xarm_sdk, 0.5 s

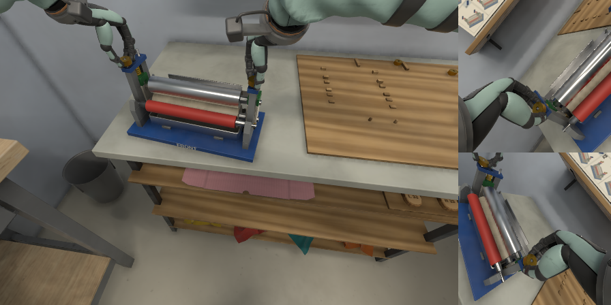R 591 -48 175, -3 2 -100, 98 17 -2, 17, tips 12 24 104, 17 54 105, 3 52 105. L 665 221 176, 1 -2 -100, -94 33 -2, 17, tips 13 -24 104, 17 -54 106, 3 -53 105. Base. Head 0 34. Camera 234 0 401, 62 0 -78, 0 -100 0
right.set_servo_cartesian([590.8, -48.2, 174.7, -178.8, -1.3, 100.0])
right.set_gripper_position(176)
right.move_thumb(11.7, 23.9, 104.3)
right.move_index(17.4, 54.2, 105.0)
right.move_middle(3.0, 52.3, 104.7)
left.set_servo_cartesian([664.8, 220.8, 176.5, -178.8, -1.1, -109.5])
left.set_gripper_position(181)
left.move_thumb(12.7, -24.2, 104.0)
left.move_index(17.4, -54.4, 105.7)
left.move_middle(3.0, -53.4, 104.7)
base.move(0.0, 0.0, 0.0)
head.move(0.0, 34.4)

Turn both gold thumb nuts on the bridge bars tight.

right.set_servo_cartesian([593.0, -47.4, 175.1, -178.8, -0.8, 42.9])
right.set_gripper_position(23)
right.move_thumb(14.8, 37.2, 100.5)
right.move_index(16.9, 45.9, 102.6)
right.move_middle(3.3, 48.6, 103.7)
left.set_servo_cartesian([663.9, 222.8, 176.9, -178.7, -1.4, -166.2])
left.set_gripper_position(24)
left.move_thumb(13.6, -37.0, 100.3)
left.move_index(17.1, -41.5, 101.8)
left.move_middle(4.0, -48.8, 103.1)
